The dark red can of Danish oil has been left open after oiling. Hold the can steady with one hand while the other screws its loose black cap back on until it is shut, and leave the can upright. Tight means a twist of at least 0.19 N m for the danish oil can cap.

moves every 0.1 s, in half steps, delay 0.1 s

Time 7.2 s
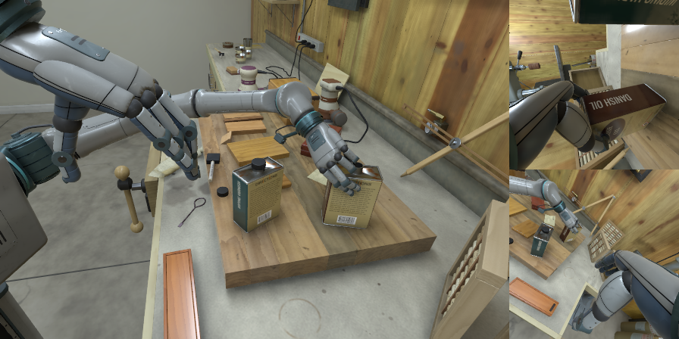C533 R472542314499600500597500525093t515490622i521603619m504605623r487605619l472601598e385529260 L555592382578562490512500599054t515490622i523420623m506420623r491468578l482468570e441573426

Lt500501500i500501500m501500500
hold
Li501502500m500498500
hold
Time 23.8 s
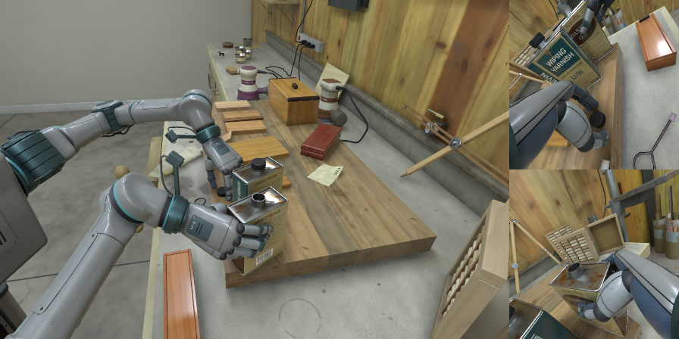C533 R504598353565548558567500426050t516511623i521576623m504575623r487574620l473575608e423603268 L482618405500600500426500567049t515484622i524420623m506420623r492469578l482468570e392594461

Ri499471493l500498500 Lt500501500
Rm501483495l500496500 L500500500
L500496500
L500494500
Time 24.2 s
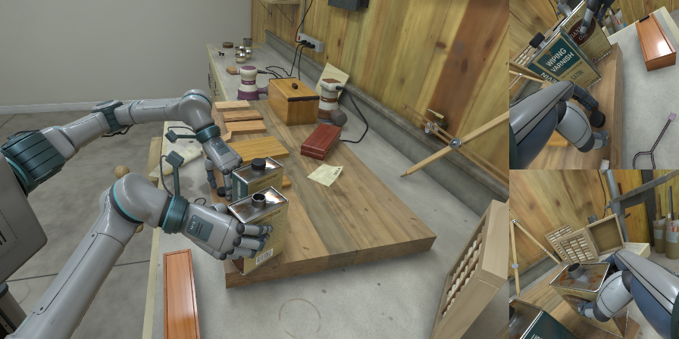C533 R504598353566548558567499426050t517511623i520576623m503575623r487574619l472572608e423603268 L482618405500600500426500567050t515485622i524420623m506420623r492469578l482468570e392594461

Rt500543485m501482495l500496500
L500500500t500496500i500504500m500505500
hold
Lt500496500i500504500m500505500
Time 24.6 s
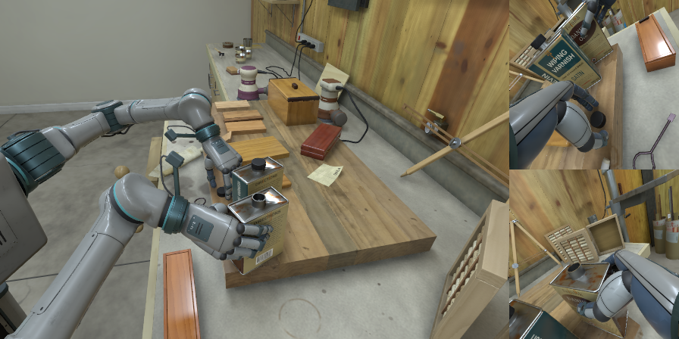C533 R504598353566548558567499426050t517511623i520575623m504575623r487574619l472571608e423603268 L482617405500600500426500567044t515483622i524423623m506423623r492469578l482468570e392594461

Li500506500m500505500
Li500506500m500505500
Rt499543485l501496500 Lt500503500i500506500m500505500
Li500507500m500505500
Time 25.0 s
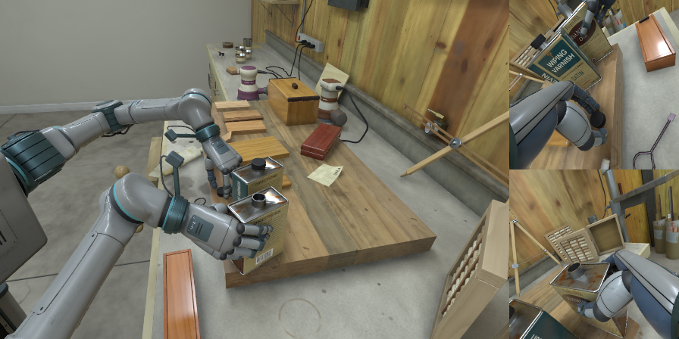C533 R504598353566548558567499426050t517511623i520575623m504575623r487574619l472571608e423603268 L482617405500600500426500567037t515481622i524429623m506429623r492469578l482468570e392594461

Li500506500m500505500
Li500507499m500505500
Rt498543484m501483495 Li500507499m500505500
Lm500505500
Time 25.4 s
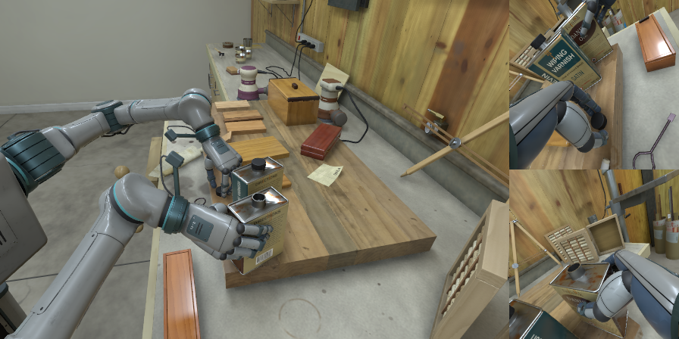C533 R504598353566548558567499426050t517511623i520575623m504575623r487574619l472571608e423603268 L482617405500600500426500567032t515484622i524438623m506436623r492469578l482468570e392594461

Lm500505500
Li500503499m500505500
Li500504499m500505500
Rt497543484 Li500502500m500505500
